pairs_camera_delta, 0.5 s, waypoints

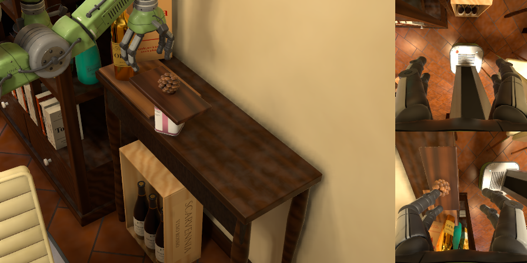R -129 -193 1428, -2 76 65, -80 37 -46, 78, tips 19 -47 146, 18 47 147, -18 47 147, -18 -47 147. L -428 -201 1507, -3 76 65, 59 53 -60, 126, tips 18 74 147, 18 -74 147, -18 -74 147, -18 74 147. Camera 1057, 3 -76 -65

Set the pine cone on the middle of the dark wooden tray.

R: position x=+1 y=+0 z=+1 rotation rx=-0.7 ry=-0.2 rz=-0.4 grip=+1 thumb thumb_x=+0 thumb_y=+0 thumb_z=+0 index index_x=+0 index_y=+0 index_z=+0 middle middle_x=+0 middle_y=+0 middle_z=+0 ring ring_x=+0 ring_y=+0 ring_z=+0 | L: position x=+1 y=-1 z=+1 rotation rx=+0.1 ry=+0.0 rz=+0.0
